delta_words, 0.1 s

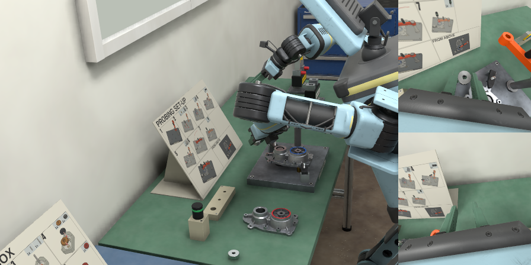R 153 675 1919, -72 67 17, 23 0 97, 33. L 135 778 1634, -33 69 65, 89 0 45, 29. Base. Camera 902, -3 41 91, 100 8 0

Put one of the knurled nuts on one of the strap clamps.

R down 1 tipaway 0 L right 29 down 2 away 28 cw 9 close 12 B500500500
